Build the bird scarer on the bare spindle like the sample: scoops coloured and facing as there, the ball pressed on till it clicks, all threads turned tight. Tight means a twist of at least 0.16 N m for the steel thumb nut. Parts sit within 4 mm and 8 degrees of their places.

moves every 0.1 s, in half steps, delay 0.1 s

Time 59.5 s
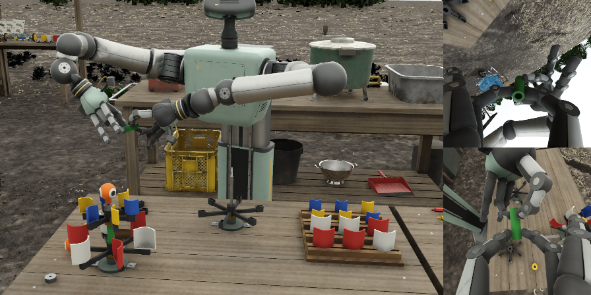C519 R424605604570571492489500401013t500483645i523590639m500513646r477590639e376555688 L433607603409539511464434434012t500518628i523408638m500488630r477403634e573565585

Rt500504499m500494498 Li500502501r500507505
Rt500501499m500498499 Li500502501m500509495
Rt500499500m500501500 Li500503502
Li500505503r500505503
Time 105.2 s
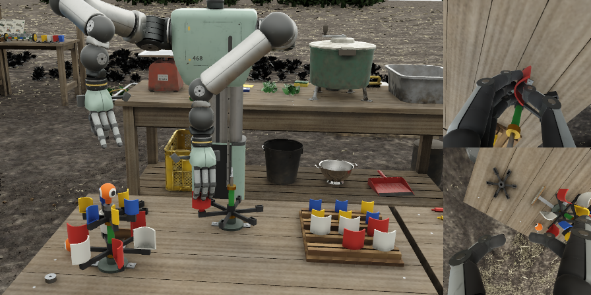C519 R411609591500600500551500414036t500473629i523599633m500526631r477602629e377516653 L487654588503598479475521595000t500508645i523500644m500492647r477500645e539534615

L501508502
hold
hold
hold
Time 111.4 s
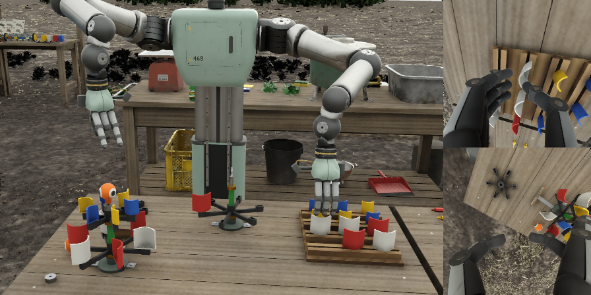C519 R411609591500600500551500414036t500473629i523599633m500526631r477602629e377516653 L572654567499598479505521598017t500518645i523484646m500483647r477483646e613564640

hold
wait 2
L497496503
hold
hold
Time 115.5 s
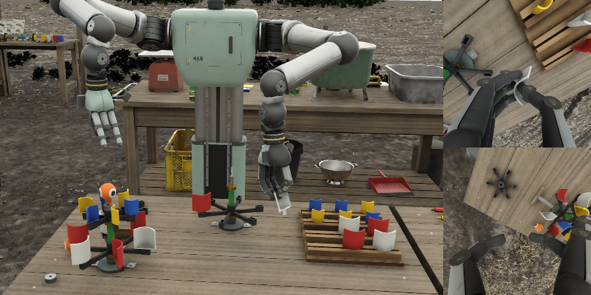C519 R411609591500600500551500414036t500473629i523599633m500526631r477602629e377517653 L539644572509599486568484428000t500507644i523500644m500492647r477498644e589548621

L457492509512588484500
L455492510512590486500
L457494511512588486500
L457494509512586486500
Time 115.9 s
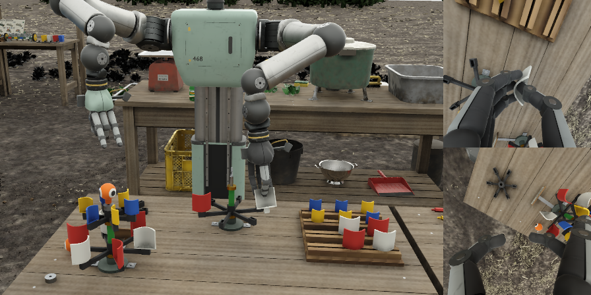C519 R411609591500600500551500414036t500473629i523599633m500526631r477602629e377517653 L528643573512599489499489401000t500507644i523500644m500492647r477498644e575541616

L457494509513588488500
L457492509513588488500e441478491
L457492511515586487500
L457492509515586489500i500503498r500502499
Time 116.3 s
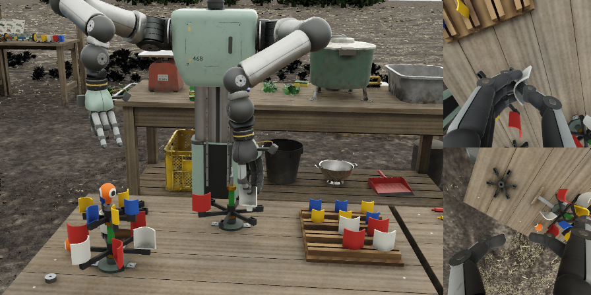C519 R411609591500600500551500414036t500473629i523599633m500526631r477602629e377516653 L518641575516598491438502421000t500507644i523500644m500492647r477498644e563536614

L457494509515586489500
L459494509515588489500
L457496511518588490500
L459502510518586490500
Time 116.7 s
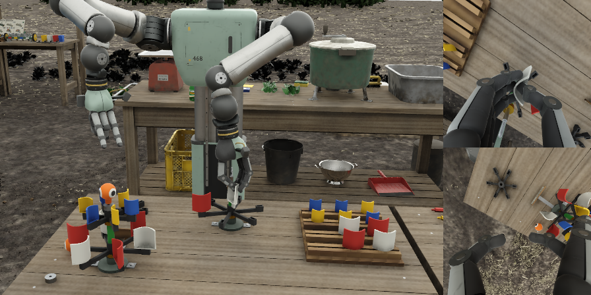C519 R411609591500600500551500414036t500473629i523599633m500526631r477602629e377517653 L509641576518598493404516475000t500507644i523500644m500492647r477498644e550533614

L461508508516582491500
L473518506513562494500
L483524505510540497500
L495522506506520498500t500490495i500502499m500515493
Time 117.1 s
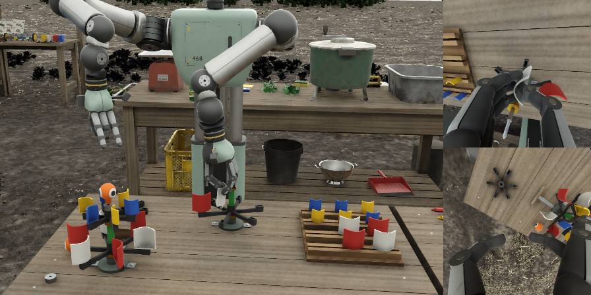C519 R411609591500600500551500414036t500473629i523599633m500526631r477602629e377517653 L502644577520598494405521523000t500507644i523500644m500492647r477498644e540533615

L501514504
L503508503
L503502503498500501500
hold
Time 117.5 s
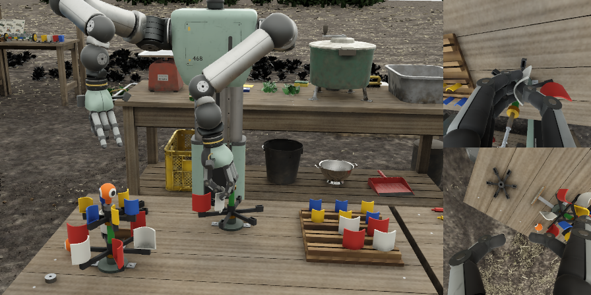C519 R411609591500600500551500414036t500473629i523599633m500526631r477602629e377516653 L502647577520598495406521526000t500507644i523500644m500492647r477498644e539535615

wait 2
L502498501
L502500501
L503504503
L503504503
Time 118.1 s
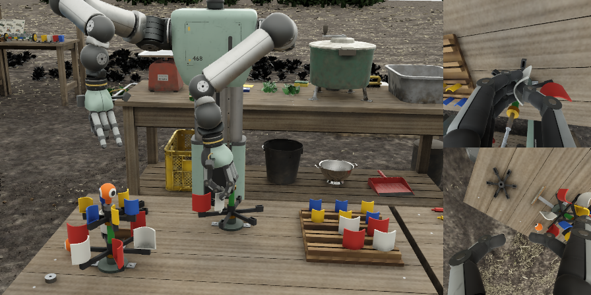C519 R411609591500600500551500414036t500473629i523599633m500526631r477602629e377517653 L502647577520598494406521526000t500507644i523500644m500492647r477498644e539535615

hold
hold
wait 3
L505500503
hold
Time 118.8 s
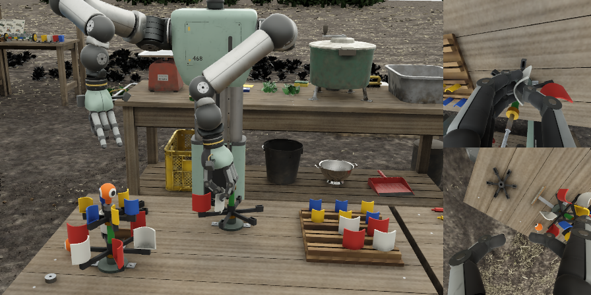C519 R411609591500600500551500414036t500473629i523599633m500526631r477602629e377517653 L502648577520598494406521526000t500507644i523500644m500492647r477498644e539535615

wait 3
Lt500491496m500516493r500503499
hold
hold
L503500497
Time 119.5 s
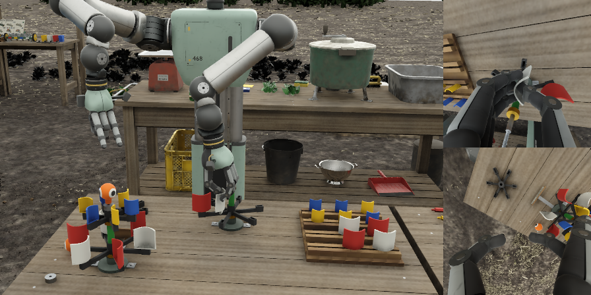C519 R411609591500600500551500414036t500473629i523599633m500526631r477602629e377517653 L502648577520598494406521526000t500508644i523500644m500492647r477499643e539535615

L502502493499500498500
L502504487500500494500e475524501
L503504482500500494500e475528501
L504504484499500496500e480526502
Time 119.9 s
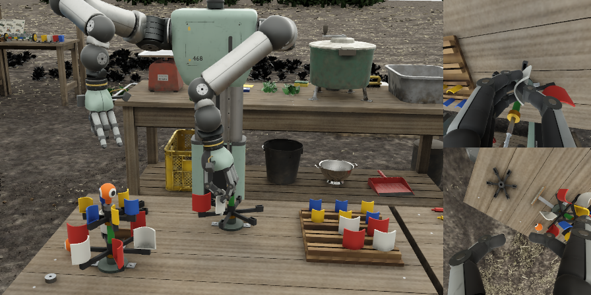C519 R411609591500600500551500414036t500473629i523599633m500526631r477602629e377516653 L502648575523597494406523526000t500508644i523500644m500492647r477499643e536539615

L503504489499502496500e485520500
L503506497e486520502
L502510501
L503512503
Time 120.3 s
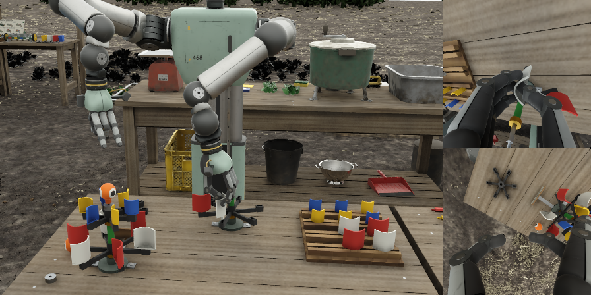C519 R411609591500600500551500414036t500473629i523599633m500526631r477602629e377516653 L503650572525597494407526527000t500508644i523500644m500492647r477499643e535541615

L502510501
L501514502
L501514504
L503512503
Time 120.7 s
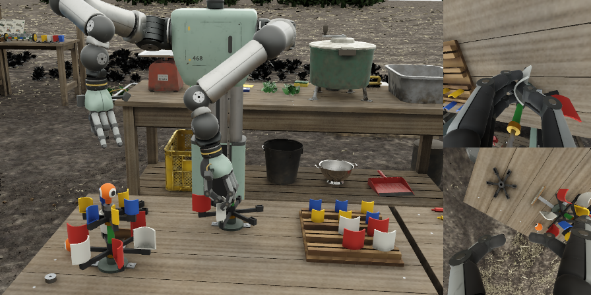C519 R411609591500600500551500414036t500473629i523599633m500526631r477602629e377516653 L503653572525597494407526527000t500508644i523500644m500492647r477499643e534543615

L502508501
hold
L503500503
hold
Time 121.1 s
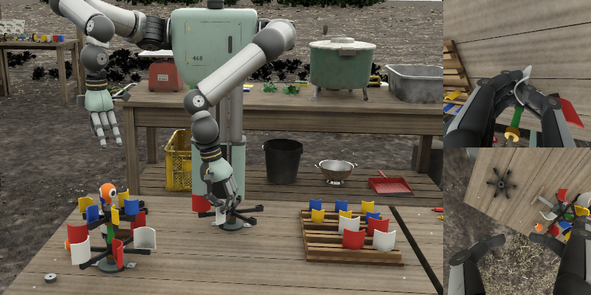C519 R411609591500600500551500414036t500473629i523599633m500526631r477602629e377516653 L502655572525597494407526527000t500508644i523500644m500492647r477499643e533545615

hold
Lt500493497m500512494r500501499
Lt500498499i500501500m500504498r500501500
Lt500501500i500499500m500499500r500499500
hold
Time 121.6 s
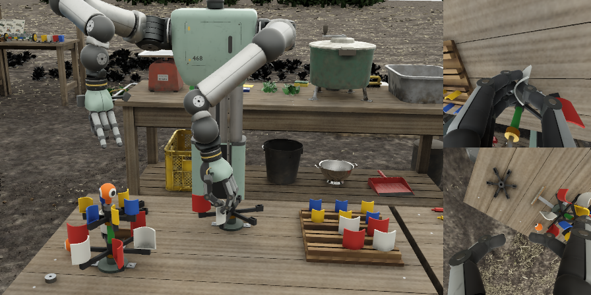C519 R411609591500600500551500414036t500473629i523599633m500526631r477602629e377516653 L503655572525597494407526527001t500509644i523499644m500491647r477498644e533545615

Lt500501500i500499500m500499500r500499500
Lt500501500i500498500r500498500
Lt500503500i500496500m500497500r500497500
Lt500508500i500490501m500493499r500491501
Lt500509500i500488502r500489502
Lt500506500i500489502r500490502
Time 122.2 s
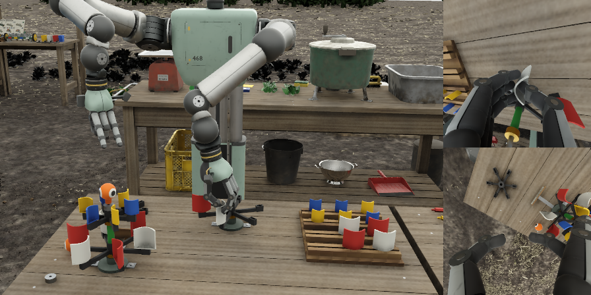C519 R411609591500600500551500414036t500473629i523599633m500526631r477602629e377516653 L503655572525597494407526527007t500512644i523495644m500488647r477495644e533545615

Li500493502m500498500r500493502
hold
L503496503i500498501
L503482503
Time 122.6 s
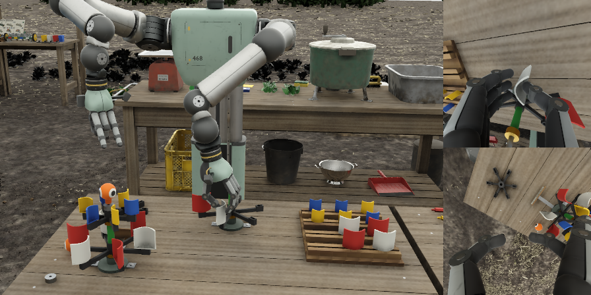C519 R411609591500600500551500414036t500473629i523599633m500526631r477602629e377516653 L503655572525597494407526527017t500518644i523485646m500483647r477485646e533545615

L502464501498498501500r500499500
L510442499496488501500
L520432498493474504500t500500501
L537448491487448506500
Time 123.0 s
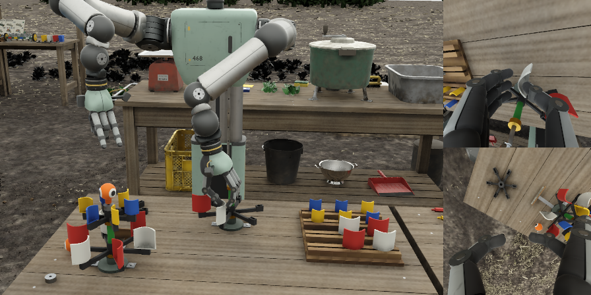C519 R411609591500600500551500414036t500473629i523599633m500526631r477602629e377516653 L504646572525597493405526520017t500518644i523484647m500483647r477484646e539538614

L550478487482424510500
L556494485478414511500
L559498486478414511500
L559498486479416513500
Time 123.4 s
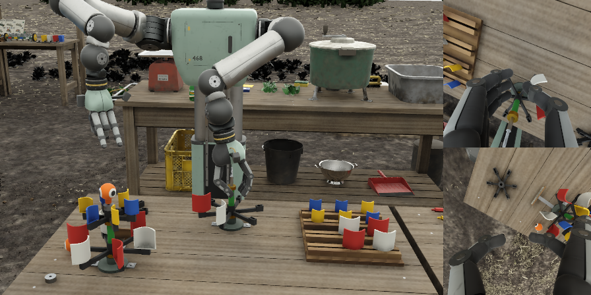C519 R411609591500600500551500414036t500473629i523599633m500526631r477602629e377516653 L514641569522597492408518465017t500518645i523484647m500483647r477484646e552538613

L559498486479416513500e555502502
L557498487481416512500e547496504
L555496487483416514500e545502505
L556498485483414514500e552512507
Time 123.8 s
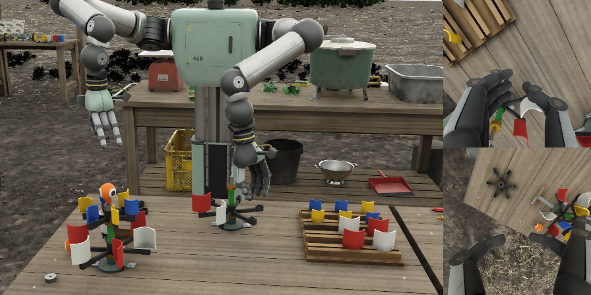C519 R411609591500600500551500414036t500473629i523599633m500526631r477602629e377516653 L526641565518598490446501416017t500518645i523484647m500483647r477484646e565538614

L558500484483416514500
L559500486484414515500
L557498487484414515500
L557498487484414515500
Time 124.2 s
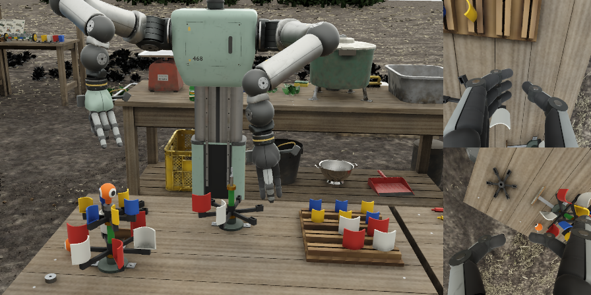C519 R411609591500600500551500414036t500473629i523599633m500526631r477602629e377517653 L537641562515598488508487401017t500518645i523484647m500483647r477484646e577542617

L557498487486412517500
L556498485486412517500
L556498485488412516500
L556498485488412516500e531514513
